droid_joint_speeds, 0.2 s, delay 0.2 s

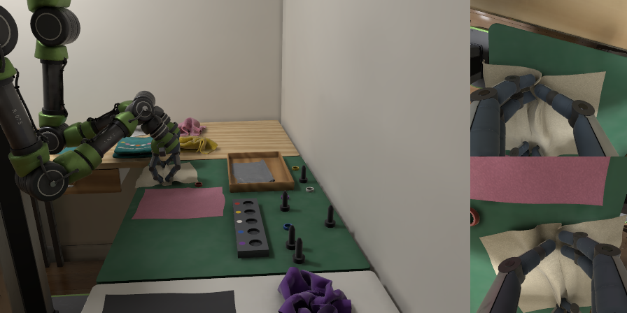R joints -47 5 111 -26 -85 -142, 415 75 17, -1 0 -100, -100 -8 1, 5, tips 0 1 144, 12 22 146, -12 24 146. L joints -2 -16 132 -7 -76 -170, 405 222 16, 0 0 -100, 99 14 0, 0, tips 0 -10 139, 12 -26 145, -12 -22 145. Torso joints 554. Base. Camera 589 -1149 509, 4 94 -33, 100 -5 -2

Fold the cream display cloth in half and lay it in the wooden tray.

[0.00, 0.00, 0.00, 0.00, 0.00, 0.00, 0.97, 0.000, 0.006, -0.005, 0.000, -0.007, 0.001, 0.000, -0.015, 0.000, 0.00, 0.00, 0.00, 0.00, 0.00, 0.00, 1.00, 0.000, 0.000, 0.000, 0.000, 0.000, 0.000, 0.000, 0.000, 0.000, 0.000, 0.000, 0.000, 0.00]
